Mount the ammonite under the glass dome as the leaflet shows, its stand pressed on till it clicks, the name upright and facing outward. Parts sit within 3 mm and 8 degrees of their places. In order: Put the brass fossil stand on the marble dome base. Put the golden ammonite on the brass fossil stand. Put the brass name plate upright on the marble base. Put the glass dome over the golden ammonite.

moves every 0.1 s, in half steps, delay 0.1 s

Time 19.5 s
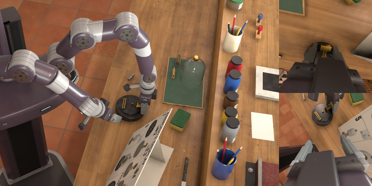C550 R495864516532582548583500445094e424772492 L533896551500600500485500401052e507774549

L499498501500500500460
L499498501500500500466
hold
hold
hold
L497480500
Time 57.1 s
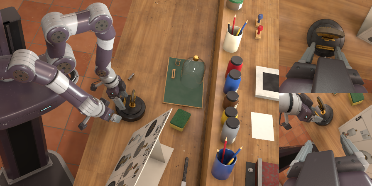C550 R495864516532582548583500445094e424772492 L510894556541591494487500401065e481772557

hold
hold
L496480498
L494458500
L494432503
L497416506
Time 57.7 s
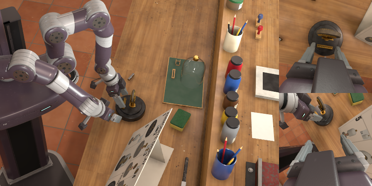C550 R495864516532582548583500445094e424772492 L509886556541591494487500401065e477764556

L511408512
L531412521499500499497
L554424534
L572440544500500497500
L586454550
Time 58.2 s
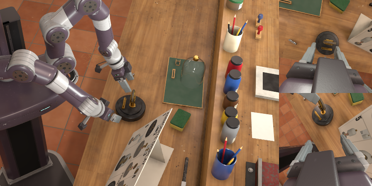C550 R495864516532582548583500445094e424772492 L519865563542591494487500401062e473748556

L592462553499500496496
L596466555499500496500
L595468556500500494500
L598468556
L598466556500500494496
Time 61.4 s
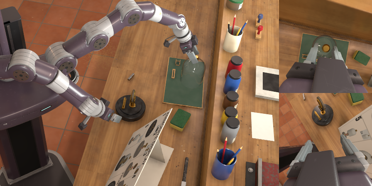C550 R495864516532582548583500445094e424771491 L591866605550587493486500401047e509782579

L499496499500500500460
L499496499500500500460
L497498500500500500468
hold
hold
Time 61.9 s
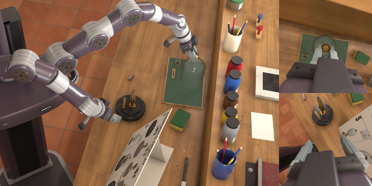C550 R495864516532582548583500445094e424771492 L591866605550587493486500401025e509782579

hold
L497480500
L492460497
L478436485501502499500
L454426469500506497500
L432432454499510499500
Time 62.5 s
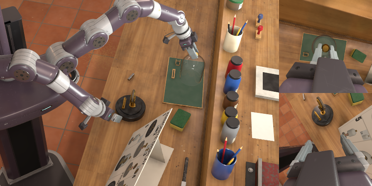C550 R495864516532582548583500445094e424771491 L587856602550587493485501401025e504772576

L414444444500512500500
L408454441500512500500
L408456438499512501500
L408456438499514501500
L408456438500514500500
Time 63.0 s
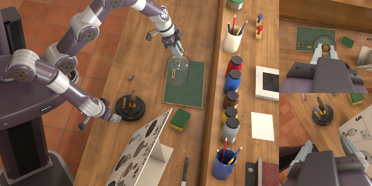C550 R495864516532582548583500445094e424771492 L565845587548587488475501403025e488751567

L407454439500512500500
L405454438499512501500
L407456437499514501500
L408456438500514500500
L408456438500514500500
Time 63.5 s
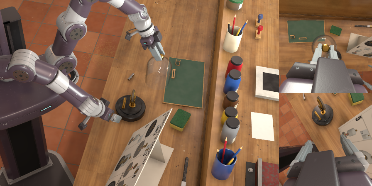C550 R495864516532582548583500445094e424771492 L542834571547587483464501407025e467739556

L410456440499512499500
L411458441499512499500
L417464444500512500500
L432486454500510500500
L451510466500508500500
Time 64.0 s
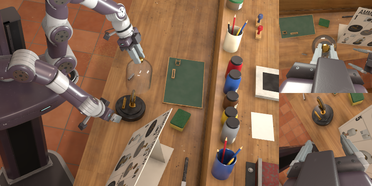C550 R494864516532582548583500445094e424772492 L521826556545587479455501411025e444735544

L472522482
L487522495
L494512500
hold
hold
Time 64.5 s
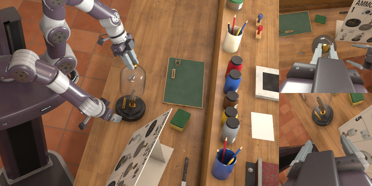C550 R495864516532582548583500445094e424772492 L518831554544587478454501411025e444735544

hold
hold
L497510503
L496526504
L494546506e538508519
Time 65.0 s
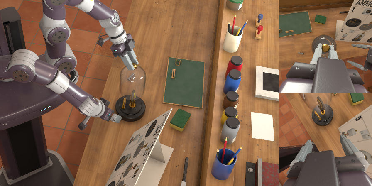C550 R495864516532582548583500445094e424772492 L517834554545587478453501412025e447735545

L494556506
L494562503
L494562500
L494558500
L494548500
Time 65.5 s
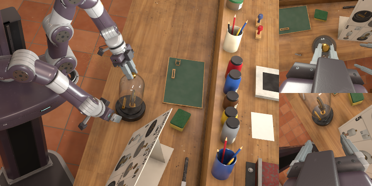C550 R495864516532582548583500445094e424772492 L517850555545587477453501412025e461739552

L494532500
L493520498
L496508498
hold
hold
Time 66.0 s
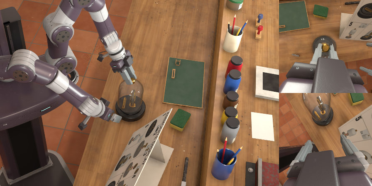C550 R495864516532582548583500445094e424772492 L517855555544587477453501412025e465742555

L497496500500500500500
hold
hold
L497504497497500497500
L497514497497500494500
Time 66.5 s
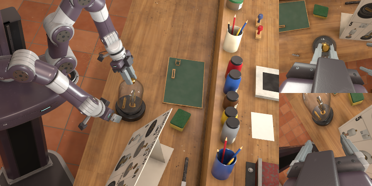C550 R495864516532582548583500445094e424772492 L517856555545586477453500412025e466742555

L497518500e510518507
L497514500
L496510498
L496506498
hold
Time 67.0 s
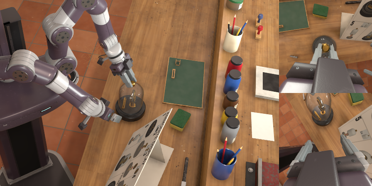C550 R495864516532582548583500445094e424772492 L517860555546586476453501412025e468746557

L497498500
hold
hold
L499500499500500500522
hold
hold
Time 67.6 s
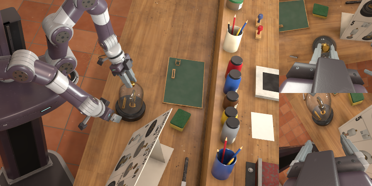C550 R495864516532582548583500445094e424772492 L517861555546585476453500412047e469746557

hold
L493490501
L487478504
L479460509500500500505
L466442516
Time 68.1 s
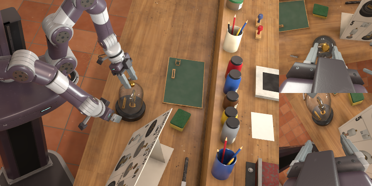C550 R495864516532582548583500445094e424772492 L516858555546585476453501412047e464743556

L454436524500500500512
L444440528
L444450528500500500507
L451460524
L464470517
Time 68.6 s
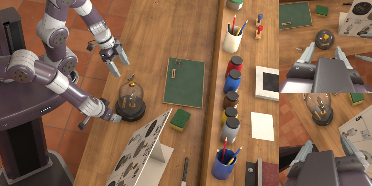C550 R494864516532582548583500445094e424772492 L503843562547585477454501411068e446738545

L476480512
L484490507
hold
hold
hold
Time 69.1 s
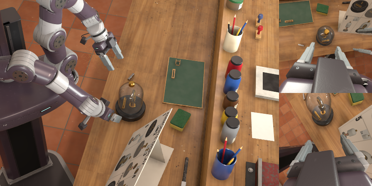C550 R495864516532582548583500445094e424772492 L499840564546585476454501411068e443738542

hold
hold
hold
hold
hold
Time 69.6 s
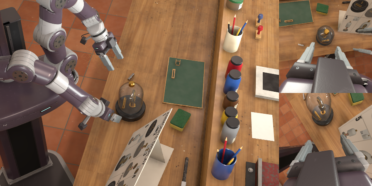C550 R495864516532582548583500445094e424772492 L499840564546585476454501411068e443738542

hold
hold
hold
hold
hold
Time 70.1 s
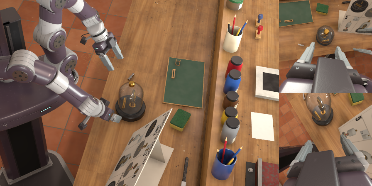C550 R495864516532582548583500445094e424772492 L499840564546585476454501411068e443738542

done
